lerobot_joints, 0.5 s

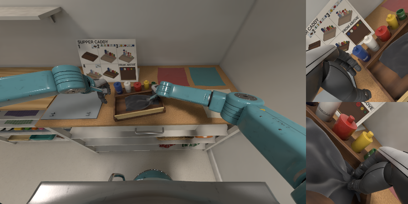R joints 71 14 -88 75 29 -55 64, 597 -13 831, 8 3 -100, 97 24 9, 0, tips 15 39 125, 22 51 126, 5 51 126. L joints 89 60 -90 126 47 -76 77, 481 236 968, 0 0 -100, -100 -7 0, 45, tips 15 -17 125, 21 -77 125, 4 -76 126. Torso joints 310. Base. Head 0 52. Camera 142 0 1358, 62 0 -79, 0 -100 0
{"right_j1.pos": 71.2, "right_j2.pos": 14.2, "right_j3.pos": -88.3, "right_j4.pos": 74.8, "right_j5.pos": 29.1, "right_j6.pos": -54.6, "right_j7.pos": 64.0, "right_grip.pos": 0, "right_thumb_x.pos": 15.3, "right_thumb_y.pos": 39.1, "right_thumb_z.pos": 125.4, "right_index_x.pos": 21.9, "right_index_y.pos": 51.1, "right_index_z.pos": 125.9, "right_middle_x.pos": 4.9, "right_middle_y.pos": 51.1, "right_middle_z.pos": 126.0, "left_j1.pos": 88.7, "left_j2.pos": 59.7, "left_j3.pos": -90.0, "left_j4.pos": 126.1, "left_j5.pos": 46.5, "left_j6.pos": -75.9, "left_j7.pos": 76.5, "left_grip.pos": 46, "left_thumb_x.pos": 14.7, "left_thumb_y.pos": -17.0, "left_thumb_z.pos": 124.6, "left_index_x.pos": 21.1, "left_index_y.pos": -76.7, "left_index_z.pos": 125.4, "left_middle_x.pos": 3.9, "left_middle_y.pos": -76.4, "left_middle_z.pos": 125.6, "t1.pos": 309.8, "forward.pos": 0.0, "left.pos": 0.0, "turn_left.pos": 0.0, "pan.pos": 0.1, "tilt.pos": 52.0}

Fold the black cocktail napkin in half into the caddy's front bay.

{"right_j1.pos": 71.3, "right_j2.pos": 13.8, "right_j3.pos": -88.2, "right_j4.pos": 73.9, "right_j5.pos": 29.3, "right_j6.pos": -54.2, "right_j7.pos": 63.6, "right_grip.pos": 0, "right_thumb_x.pos": 18.5, "right_thumb_y.pos": 68.9, "right_thumb_z.pos": 111.8, "right_index_x.pos": 18.8, "right_index_y.pos": 30.4, "right_index_z.pos": 115.7, "right_middle_x.pos": 4.7, "right_middle_y.pos": 41.0, "right_middle_z.pos": 120.5, "left_j1.pos": 88.7, "left_j2.pos": 59.7, "left_j3.pos": -90.0, "left_j4.pos": 126.0, "left_j5.pos": 46.5, "left_j6.pos": -75.9, "left_j7.pos": 76.5, "left_grip.pos": 46, "left_thumb_x.pos": 14.8, "left_thumb_y.pos": -16.8, "left_thumb_z.pos": 124.6, "left_index_x.pos": 21.0, "left_index_y.pos": -76.8, "left_index_z.pos": 125.4, "left_middle_x.pos": 3.9, "left_middle_y.pos": -76.4, "left_middle_z.pos": 125.6, "t1.pos": 309.7, "forward.pos": 0.2, "left.pos": 0.0, "turn_left.pos": 0.0, "pan.pos": 0.0, "tilt.pos": 52.0}
